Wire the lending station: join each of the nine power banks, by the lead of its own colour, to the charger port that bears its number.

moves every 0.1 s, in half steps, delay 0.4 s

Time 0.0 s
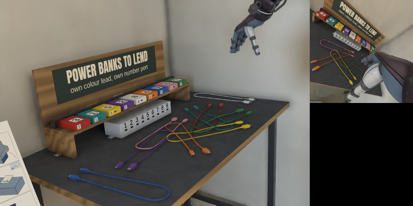C517 R568546512500600500445500583080t513490603i518589604m503590605r489590602l476588586e636479526

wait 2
Ri501500500r500491501l500498501
Rm501500500r500464495l502480506
Ri502500500m502500500r502446473l505455497
Rr502455456l506448474
Rl504465460
Rr501496480
Rl500499486
Rr500500498l501500498
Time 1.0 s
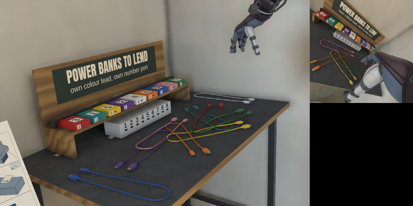C517 R568546512500600500445500583080t513490603i519589604m505590605r490544589l479556590e636479526

Rr500501496l500501498 B500500502
Rr500501497 B501499506
B501498511
Rr500500499 B501497517
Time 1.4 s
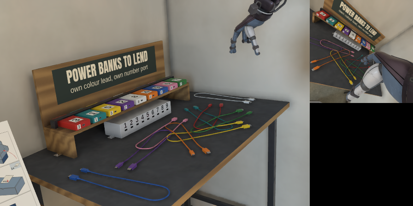C517 R568546512500600500445500583080t513489603i520589604m505590605r492533559l482532552e636479526

R500500500 B502495523
B503494529
B504494534
B504493539
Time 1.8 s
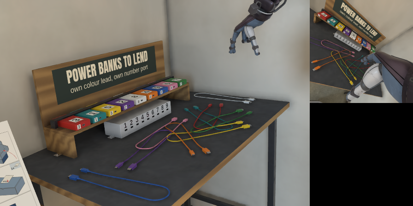C517 R568546511500600500443500582080t513489603i520589604m505590605r492534556l482533551e635479527

B504492544
B505491550
B506490554
B506489559
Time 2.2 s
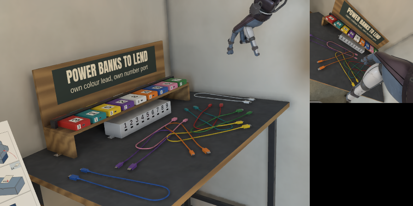C517 R565546507500600500436500577080t513489603i520589604m505590605r492534556l482533550e630479529

B506489562
B507488566
B507487569
B508487574
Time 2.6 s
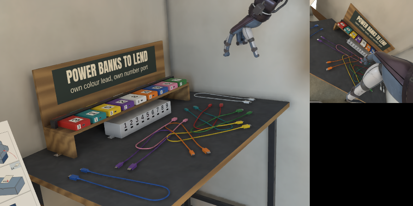C517 R562546499500600500425500566080t513489603i520589604m505590605r492534556l482533550e622479531

B508487575
B508486577
B508485581
B509485583
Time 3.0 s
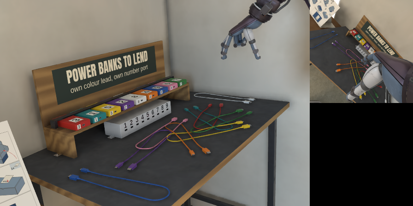C517 R560546488500600500413500549080t513489603i520589604m505590605r492534556l482533550e612479532

B509485584
B509485584
B509484586
B509484586
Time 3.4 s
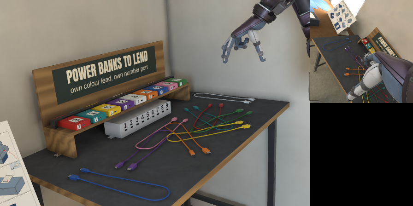C517 R560546475500600500404500527080t513489603i520589604m505590605r492534556l482533550e599479530

B509485584
B510485585
B509485585
B509485583
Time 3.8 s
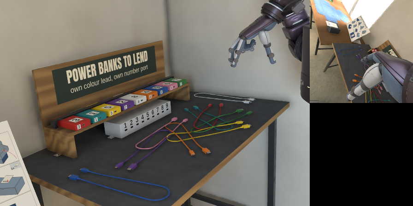C517 R563546462500600500400500501080t513489603i520589604m505590605r492534556l482533550e588479525

B509485582
B508486578
B507486576
B508487574
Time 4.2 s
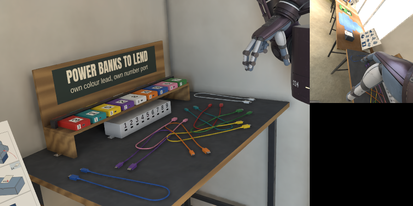C517 R569546450500600500403500475080t513489603i520589604m505590605r492534556l482533550e577479517

B508487571
B507488566
B506488562
B506489559
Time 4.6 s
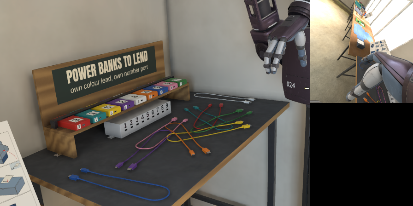C517 R578546440500600500412500453080t513489603i520589604m505590605r492534556l482533550e570479508

B506490554
B505491550
B504492545
B504493541
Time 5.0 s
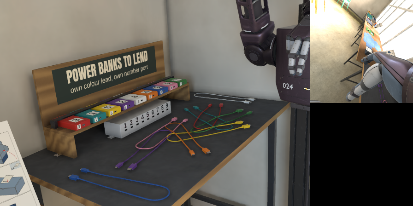C517 R587546434500600500423500437080t513489603i520589604m505590605r492534556l482533550e566479499

B504494535
B503494530
B502495524
B502497518
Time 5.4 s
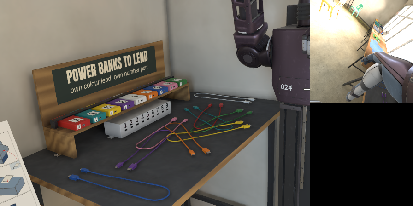C517 R594546431500600500433500426080t513489603i520589604m505590605r492534556l482533550e564479493

B501498513
B500499507
hold
hold
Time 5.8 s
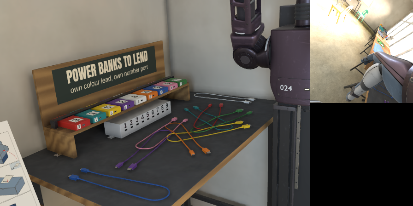C517 R599546430500600500439500420080t513489603i520589604m505590605r492534556l482533550e563479489

hold
hold
hold
R502500500501502496500
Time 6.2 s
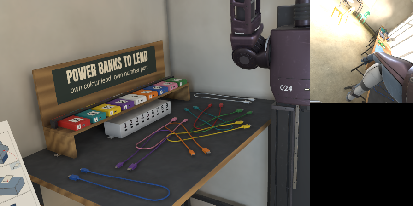C517 R600546430500600500441500419080t513489603i520589604m505590605r492534556l482533550e563479488

R502500500501504492500
R500498502502506486500
R498498502505508477500e458514492
R496496503505512469500e443522486
R494496501507516465500
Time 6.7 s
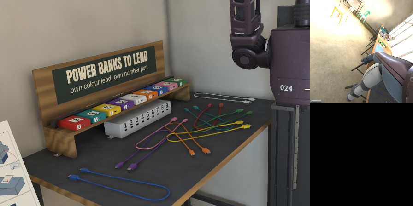C517 R600546430503600500440502420080t513489603i520589604m505590605r492534556l482533550e562479488

R492496501510520458500e431532488
R490494502511524454500e421544488
R482492501514530447500e412554491
R473492498517534443500e408562496
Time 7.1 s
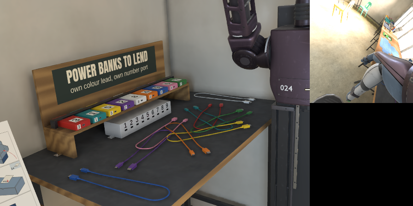C517 R600546430524597503435518426080t513489603i520589604m505590605r492534556l482533550e552483486

R465494497521538440500e405572500
R455496497525542438500e404586509
R443500497530546435500e406598519
R431506497534550432500e410606530
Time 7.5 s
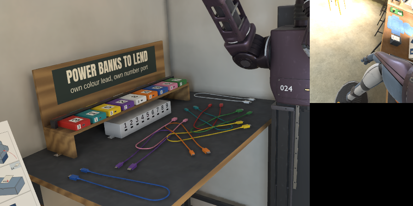C517 R597544430559581503434550443080t513489603i520589604m505590605r492534556l482533550e534494485

R421516498538552433500e416614543
R409526502542556433500e428616556
R400536507547558434500e438620570
R393548514551560436500e451616587
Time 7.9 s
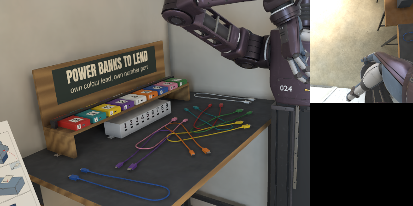C517 R586542429589545490454586478080t513489603i520589604m505590605r492534556l482533550e514514489

R389562525555562437500e466606596
R384572538557564439500
R387580552560562442500e494580620
R391586567562562444500e507566626
